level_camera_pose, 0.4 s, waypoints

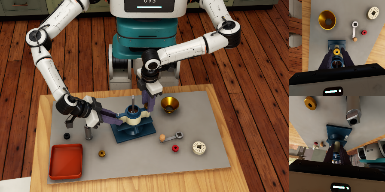R -75 1149 875, 70 66 26, -34 0 94, 22. L 49 1104 919, -1 100 0, 47 0 -88, 37. Base. Camera 1254, 2 75 66, 100 -3 0
R481787469570566526466500594022 L512776480499600500547500412037 B500500500

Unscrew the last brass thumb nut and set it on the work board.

R481787469570566526466500594000 L512776480500600500569500428000
